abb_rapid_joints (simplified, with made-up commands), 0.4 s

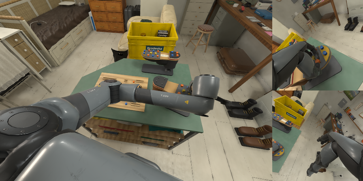R joints 61 91 -13 112 92 -99 38, 505 -335 1281, 0 0 -100, 100 0 0, 96, tips 17 -13 122, 29 106 123, 6 107 125, -18 107 121. L joints 55 13 -66 101 21 -94 76, 512 -137 904, 0 0 -100, -99 13 0, 3, tips 17 -31 108, 25 -57 109, 6 -44 68, -13 -42 60. Torso joints 620. Base. Head 21 53. Camera 120 27 1367, 57 22 -79, 36 -93 0
T_ROB_R: MoveAbsJ [60.8,90.9,-12.6,111.5,92.1,-99.2,38.3], v10, fine, tool0;
T_ROB_R: g_MoveTo 96.0;
T_ROB_R: Set_thumb [16.8,-12.7,121.9];
T_ROB_R: Set_index [29.1,106.0,123.5];
T_ROB_R: Set_middle [5.6,107.0,124.6];
T_ROB_R: Set_ring [-18.0,106.8,121.1];
T_ROB_L: MoveAbsJ [55.5,13.5,-65.9,101.3,20.6,-94.0,76.4], v10, fine, tool0;
T_ROB_L: g_MoveTo 3.2;
T_ROB_L: Set_thumb [16.7,-30.6,107.6];
T_ROB_L: Set_index [24.8,-56.7,108.9];
T_ROB_L: Set_middle [5.6,-44.0,67.8];
T_ROB_L: Set_ring [-13.4,-41.6,60.5];
Set_torso [620.5];
Set_base [0.0,0.0,0.0];
Set_head [21.1,52.6];

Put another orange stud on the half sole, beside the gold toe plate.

T_ROB_L: MoveAbsJ [54.9,13.4,-66.5,100.7,19.9,-93.0,76.6], v20, fine, tool0;
T_ROB_L: g_MoveTo 0.0;
T_ROB_L: Set_thumb [17.6,-33.2,106.6];
T_ROB_L: Set_index [24.8,-53.8,107.3];
T_ROB_L: Set_middle [5.6,-43.6,67.5];
T_ROB_L: Set_ring [-13.5,-41.1,60.2];
